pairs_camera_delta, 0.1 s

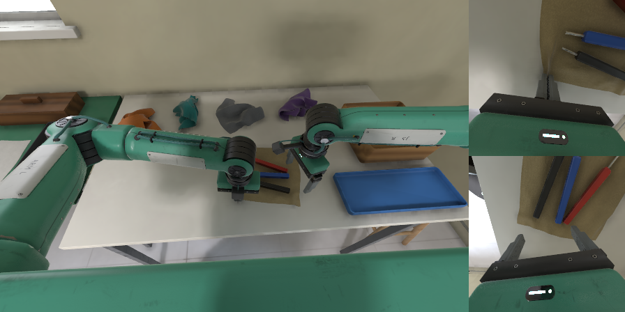R 195 56 597, 0 61 80, -32 -75 57, 99. L 11 127 604, 0 60 80, 100 5 -4, 2. Head -3 53. Camera 572, 0 -60 -80

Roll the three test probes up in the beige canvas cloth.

R: position x=-7 y=-6 z=+5 rotation rx=+0.4 ry=+5.4 rz=+7.2 grip=+6 | L: position x=+0 y=+2 z=+2 rotation rx=-0.2 ry=+0.0 rz=+0.0 grip=+3
